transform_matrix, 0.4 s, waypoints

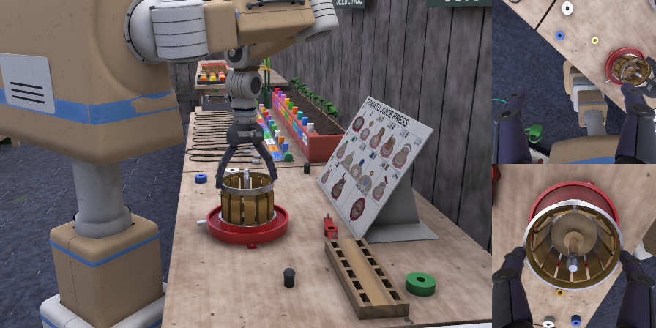R 310 -171 134, 0 0 -100, -86 50 0, 126, tips 0 -75 146, 0 71 147. L 397 105 421, 0 0 -100, 0 -100 0, 126, tips 0 75 146, 0 -74 147. Base. Camera -531 -883 533, 73 61 -31, 64 -77 -2
right matrix: -0.505 -0.863 -0.001 0.310 -0.863 0.505 -0.001 -0.171 0.001 0.000 -1.000 0.134; gripper: 0.126; thumb: 0.000 -0.075 0.146; index: 0.000 0.071 0.147
left matrix: 1.000 -0.001 -0.002 0.397 -0.001 -1.000 0.002 0.105 -0.002 -0.002 -1.000 0.421; gripper: 0.126; thumb: 0.000 0.075 0.146; index: 0.000 -0.074 0.147
base: 0.000 0.000 0.000

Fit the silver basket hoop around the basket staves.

right matrix: -0.505 -0.863 0.001 0.310 -0.863 0.505 -0.001 -0.170 0.000 -0.001 -1.000 0.124; gripper: 0.115; thumb: 0.000 -0.055 0.152; index: 0.000 0.041 0.152
left matrix: 1.000 -0.001 -0.001 0.397 -0.001 -1.000 0.001 0.105 -0.001 -0.001 -1.000 0.421
base: 0.000 0.000 -0.001
